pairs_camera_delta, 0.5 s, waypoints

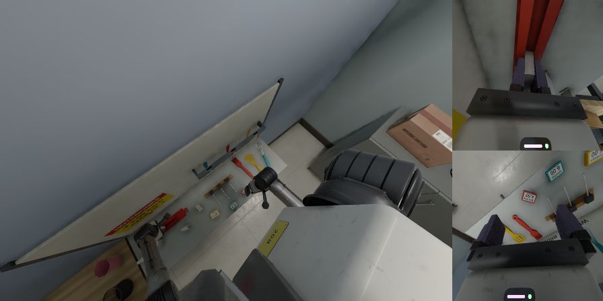R 159 213 804, -9 54 83, -96 17 -22, 94. L -387 463 883, 0 36 93, 63 73 -28, 14. Base. Camera 1036, 0 -36 -93

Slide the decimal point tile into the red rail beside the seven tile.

R: position x=+0 y=+0 z=+0 | L: rotation rx=-0.1 ry=+0.2 rz=+0.4 grip=+10 | base forward=+0 left=+0 turn_left=+0.0
